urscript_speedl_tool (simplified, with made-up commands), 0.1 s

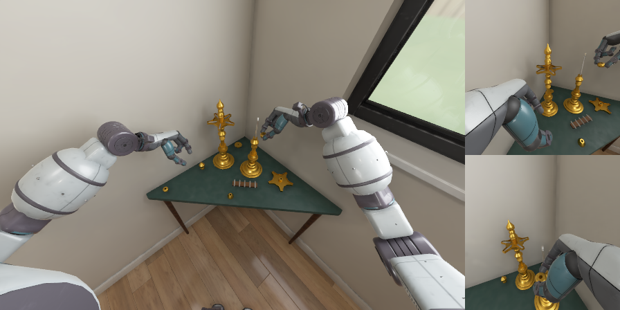R 140 454 536, -56 82 -4, -8 -1 100, 12, tips 24 33 153, 24 75 155, 9 56 78. L -196 511 453, 47 88 -8, -18 1 -98, 26, tips 22 -26 153, 22 -90 155, 9 -55 92. Base. Head 6 48. Camera 804, 0 74 67, 100 0 0

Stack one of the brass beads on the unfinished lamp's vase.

right: speedl(in_tool([0.097, 0.100, -0.095, -0.04, 0.01, 0.06]), a=5)
right: rq_move(254)
right: set_thumb([0.000, 0.000, 0.000])
right: set_index([0.000, 0.000, 0.000])
right: set_middle([0.000, 0.000, 0.000])
left: speedl(in_tool([0.000, 0.000, 0.000, 0.00, 0.00, 0.00]), a=5)
left: rq_move(199)
left: set_thumb([0.000, 0.000, 0.000])
left: set_index([0.000, 0.000, 0.000])
left: set_middle([0.000, 0.000, 0.000])
set_base([0.000, 0.000, 0.00])
set_head([0.00, 0.00])
